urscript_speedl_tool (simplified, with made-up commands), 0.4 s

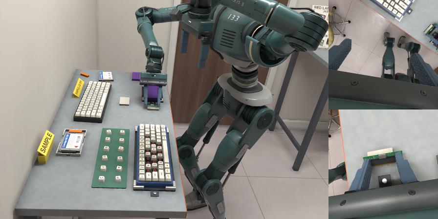R 11 643 1153, 4 81 -58, -100 -2 -9, 43. L 118 340 919, 0 100 0, -39 0 92, 110. Base. Camera 667, 5 50 86, 100 -9 0

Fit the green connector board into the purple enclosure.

right: speedl(in_tool([-0.024, -0.003, -0.102, -0.03, -0.76, 0.00]), a=5)
right: rq_move(164)
left: speedl(in_tool([0.000, 0.000, 0.000, 0.00, 0.00, 0.00]), a=5)
left: rq_move(0)
set_base([0.000, 0.000, 0.000])
